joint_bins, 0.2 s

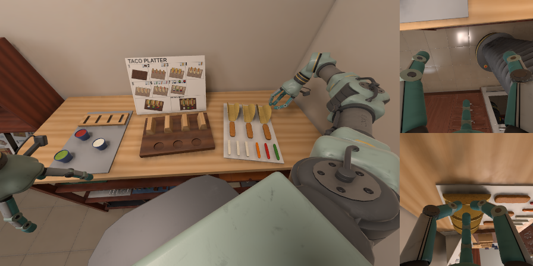R joints 70 77 -68 44 -109 107 -4, 410 -682 87, 20 28 -94, -45 88 17, 19, tips 0 -18 146, 15 8 147, -15 9 147. L joints 100 58 -90 128 -118 114 -57, 381 260 168, 0 0 -100, 0 -100 0, 142, tips 0 82 147, 71 -41 147, -71 -41 147. Torso joints 374. Base. Head -29 50. Camera 92 -39 554, 56 -31 -77, -48 -88 0

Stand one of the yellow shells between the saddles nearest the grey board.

120 128 130 131 135 120 133 34 128 128 128 128 128 128 128 128 128 128 128 128 128 128 128 128 255 128 128 128 128 128 128 128 128 128 128 128 128 128 128 128
